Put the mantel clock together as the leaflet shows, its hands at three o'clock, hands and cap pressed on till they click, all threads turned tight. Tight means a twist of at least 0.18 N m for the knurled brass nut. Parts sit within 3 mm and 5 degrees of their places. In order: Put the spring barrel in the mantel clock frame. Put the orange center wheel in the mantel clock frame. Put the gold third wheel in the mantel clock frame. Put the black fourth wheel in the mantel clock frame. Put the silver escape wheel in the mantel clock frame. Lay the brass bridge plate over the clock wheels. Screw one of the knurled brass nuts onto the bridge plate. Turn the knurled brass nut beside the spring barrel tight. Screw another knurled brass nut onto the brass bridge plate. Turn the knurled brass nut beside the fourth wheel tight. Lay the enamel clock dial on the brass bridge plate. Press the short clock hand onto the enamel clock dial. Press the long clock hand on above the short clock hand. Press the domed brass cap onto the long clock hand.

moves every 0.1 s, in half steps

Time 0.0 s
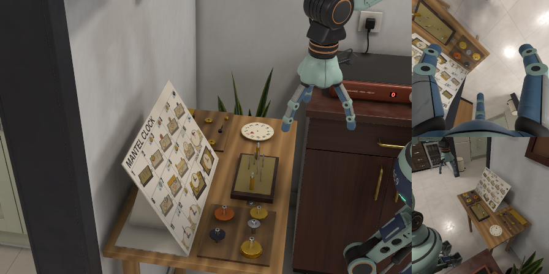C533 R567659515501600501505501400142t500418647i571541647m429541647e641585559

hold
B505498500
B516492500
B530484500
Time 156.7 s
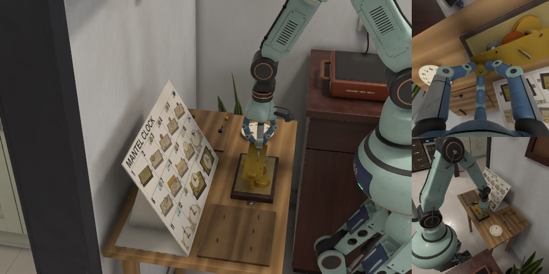C533 R548731596500600500406500466019t500483646i516508646m485509646e593594587

R498498501497618500500
R498498501500618500500
R500498500500618500500
R500498500498620501500
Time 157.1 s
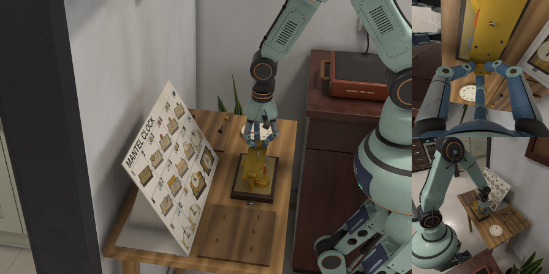C533 R548731595500600500414500551019t500483646i515508646m485508647e593594587

R498498501498618501500
R498498501499618498500
R500498500499620498500
R500498500498620501500
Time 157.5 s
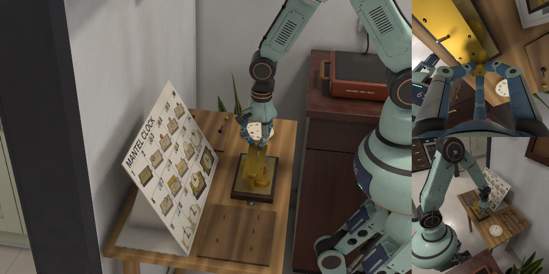C533 R548731596501600500486500599019t500482646i515508646m484508647e593594587

R500498500498620501500
R500498500500618500500
R500498500500618500500
R500498500500616500500t500510495i488496494m512491493
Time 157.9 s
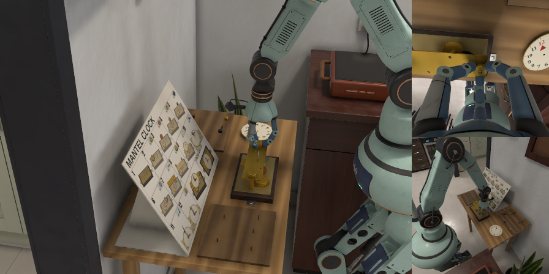C533 R548731596500600500568500573019t500483646i515509646m484508647e593594587

R500498500498620501500t500503499i496498498m504497498
R500498500498610501500t500499500i501500500m499500500
R500498500500570500500t500496500i503501500m497501500
Rt500495500i504502500m496501500
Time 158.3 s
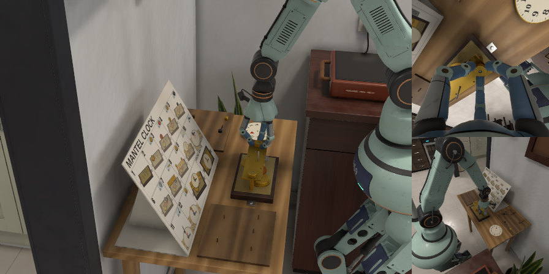C533 R548731596500600500600500508023t500481646i517509646m482509647e593594587

Ri503502500
Rt500498500i502502500m497502500
R500500500500492500500t500499500i501501500m499502500
R500500500500452500500i501501500
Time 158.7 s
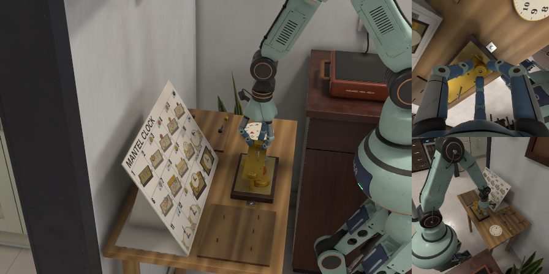C533 R548731596500600500600500509030t500477646i520511646m479511647e593594587

R500500500500406500500
R500500500500384500500
R500500500502384499500
R500500500502384499500
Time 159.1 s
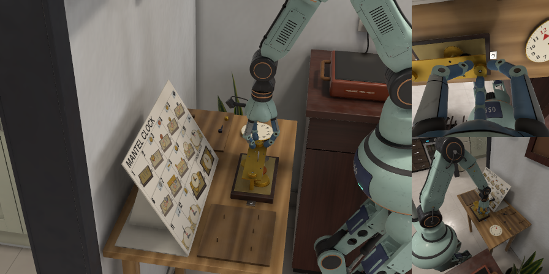C533 R548731596500600500565500576031t500476646i520512646m479512647e593594587

R500500500500382500500
R500500500500380500500
R500500500501382502500
R500500500501382502500
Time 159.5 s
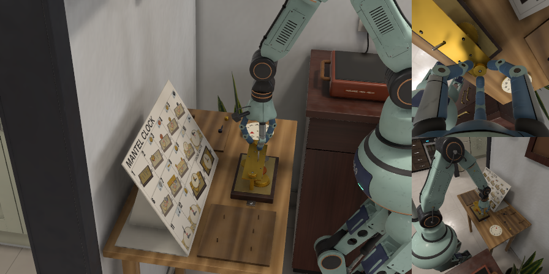C533 R548731596500600500481500598031t500476646i520512646m479512647e593594587

R500500500500384500500
R500500500500382500500
R500500500502380499500
R500500500502384499500
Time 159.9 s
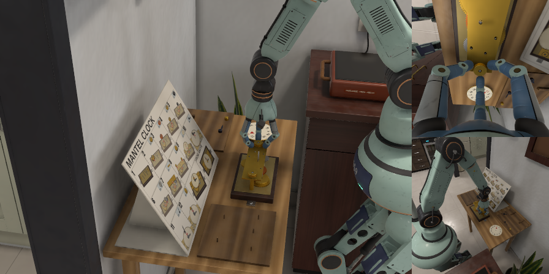C533 R548731596500600500412500547031t500476646i520512646m479512647e593594587

R500500500500382500500
R500500500500380500500
R500500500501382502500
R500500500501380502500
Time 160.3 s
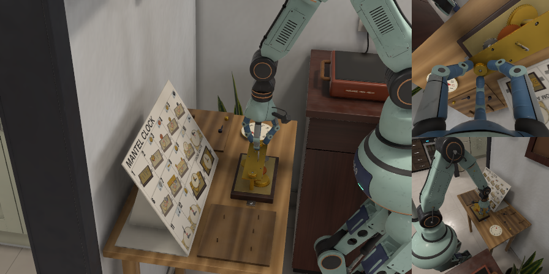C533 R548731596500600500408500461031t500476646i520512646m479512647e593594587

R500500500502382499500
R500500500502380499500
R500500500501384502500
R500500500501384502500
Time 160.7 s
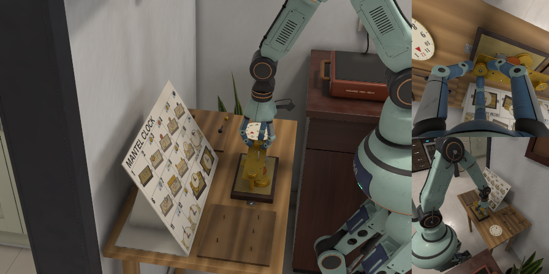C533 R548731596500600500472500404031t500476646i520512646m479512647e593594587

R500500500502382499500
R500500500502382499500
R500500500501382502500t500505500i496498500m506497499
R500500500501384502500
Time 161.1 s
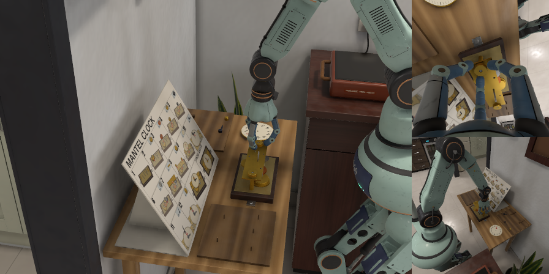C533 R548731596500600500558500418030t500477646i520511646m480511647e593594587

R500500500500392500500t500505500i496498500
R500500500500430500500t500505500i496498500m502499500
R500500500500476500500t500501500i499499500
Rt500508496i489493494m512493494
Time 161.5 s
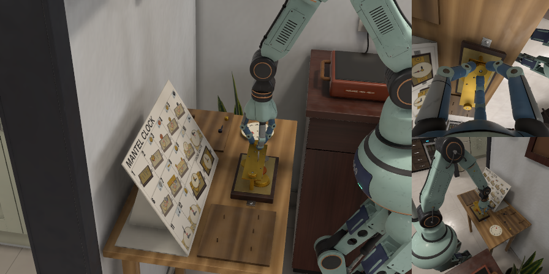C533 R548730596500600500591500458022t500482647i517510647m483509647e593594587

Rt500516491i479487486m523487486
Rt500519489i476485484m525486483
Ri477486485m524487484
R501500502500508500500
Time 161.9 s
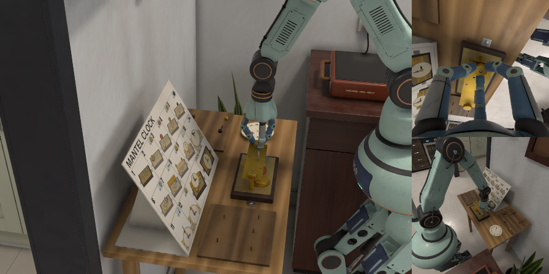C533 R548731595500600500590500457018t500484646i515509646m485508646e593594587

R501498502500544500500
R500498500500582500500
R500498500500602500500t500520489i475486483m526485482
R500498500500606500500i473485482m527484481
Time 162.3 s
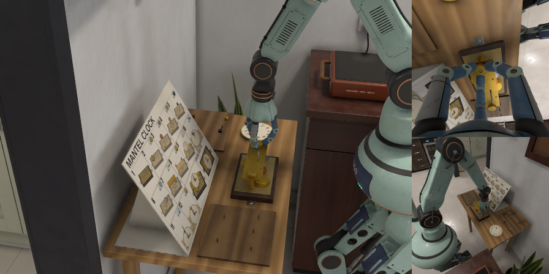C533 R548731596500600500550500413018t500484646i515509646m485509646e593594587

R500498500500604500500
R500498500497606500500t500521488m526484481
R500498500497606500500
R500498500500606500500
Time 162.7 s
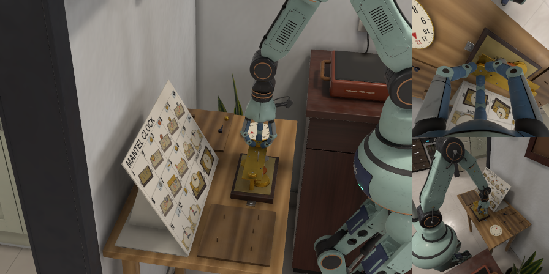C533 R548731596500600500473500404018t500484646i515509646m486508646e593594587

R500498500500604500500
R500498500500606500500
R500498500497606500500
R500498500497604500500
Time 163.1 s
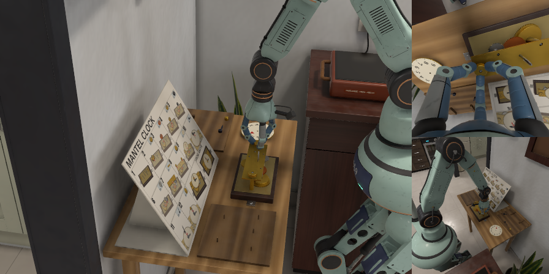C533 R548731596500600500412500452018t500484646i515509646m485508646e593594587

R500498500500606500500
R499498498500602500500
R499496498498582501500
R498498501500562500500
